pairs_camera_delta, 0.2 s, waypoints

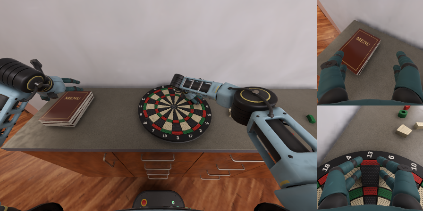R 249 -48 677, 69 31 65, 30 70 -65, 30, tips 19 -24 130, 19 22 130, -19 29 131, -19 -28 131. L -434 -69 479, -35 3 94, 87 -37 34, 112, tips 19 66 131, 19 -66 131, -19 -66 131, -19 66 131. Base. Head 0 47. Camera 523, 0 -68 -73

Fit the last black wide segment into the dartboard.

R: position x=+0 y=+1 z=+1 rotation rx=+0.0 ry=-0.1 rz=+0.0 grip=+1 thumb thumb_x=+0 thumb_y=+0 thumb_z=-1 index index_x=+0 index_y=+0 index_z=+0 middle middle_x=+0 middle_y=-8 middle_z=-2 ring ring_x=+0 ring_y=+7 ring_z=-2 | L: position x=+0 y=+0 z=+0 rotation rx=+0.0 ry=-0.1 rz=+0.1 | base forward=+0 left=+0 turn_left=+0.0
